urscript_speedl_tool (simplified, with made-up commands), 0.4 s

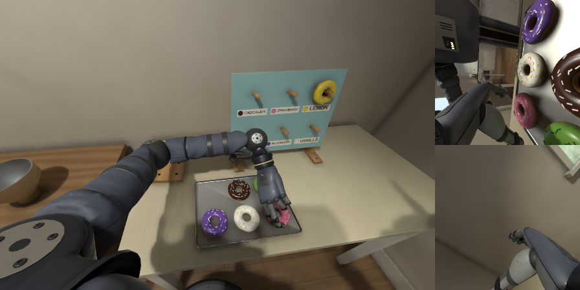R 563 61 128, 39 1 92, 92 3 -39, 96, tips 15 -12 123, 21 106 124, 4 106 125, -13 107 122, -28 104 102. L 192 468 231, 61 77 -19, 31 0 95, 94, tips 15 8 124, 24 -101 125, 6 -101 125, -9 -41 66, -21 -39 59. Head 24 42. Camera 532, 0 67 74, 100 0 0

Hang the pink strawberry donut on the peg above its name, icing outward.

right: speedl(in_tool([0.000, 0.000, 0.000, 0.00, 0.00, 0.00]), a=5)
right: rq_move(0)
right: set_thumb([0.000, 0.000, 0.000])
right: set_index([0.000, 0.000, 0.000])
right: set_middle([0.000, 0.000, 0.000])
right: set_ring([0.000, 0.000, 0.000])
right: set_little([0.000, 0.000, 0.000])
left: speedl(in_tool([0.026, 0.000, 0.032, 0.00, 0.00, 0.00]), a=5)
left: rq_move(5)
left: set_thumb([0.000, 0.000, 0.000])
left: set_index([0.000, 0.000, 0.000])
left: set_middle([0.000, 0.000, 0.000])
left: set_ring([0.000, 0.000, 0.000])
left: set_little([0.000, 0.000, 0.000])
set_head([0.00, 0.00])
